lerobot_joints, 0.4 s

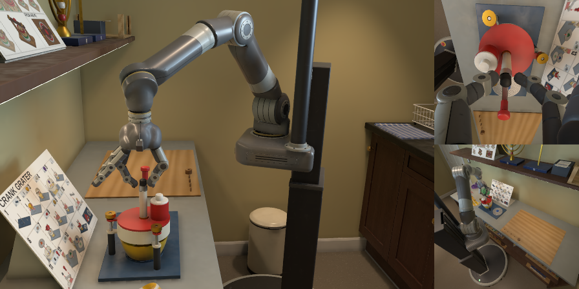R joints -68 37 -6 80 -21 78 20, 340 548 246, 2 -7 -100, 93 36 -1, 25, tips 0 -25 175, 30 121 160, 0 23 178, -30 119 162. Torso joints 790. Base. Camera -135 1535 672, 24 -93 -28, -96 -26 3
{"j1.pos": -68.3, "j2.pos": 36.6, "j3.pos": -6.1, "j4.pos": 80.4, "j5.pos": -21.4, "j6.pos": 78.3, "j7.pos": 20.0, "grip.pos": 16, "thumb_x.pos": 0.0, "thumb_y.pos": -25.2, "thumb_z.pos": 175.2, "index_x.pos": 30.3, "index_y.pos": 121.3, "index_z.pos": 160.1, "middle_x.pos": 0.0, "middle_y.pos": 22.8, "middle_z.pos": 177.7, "ring_x.pos": -30.3, "ring_y.pos": 118.9, "ring_z.pos": 161.8, "t1.pos": 790.4, "forward.pos": 0.0, "left.pos": 0.0, "turn_left.pos": 0.0}

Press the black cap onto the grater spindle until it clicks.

{"j1.pos": -66.6, "j2.pos": 33.3, "j3.pos": -5.3, "j4.pos": 82.4, "j5.pos": -19.5, "j6.pos": 77.3, "j7.pos": 18.5, "grip.pos": 16, "thumb_x.pos": 0.0, "thumb_y.pos": -25.2, "thumb_z.pos": 176.2, "index_x.pos": 30.3, "index_y.pos": 125.4, "index_z.pos": 156.0, "middle_x.pos": 0.0, "middle_y.pos": 23.0, "middle_z.pos": 177.6, "ring_x.pos": -30.3, "ring_y.pos": 124.6, "ring_z.pos": 156.9, "t1.pos": 790.4, "forward.pos": 0.0, "left.pos": 0.0, "turn_left.pos": 0.0}
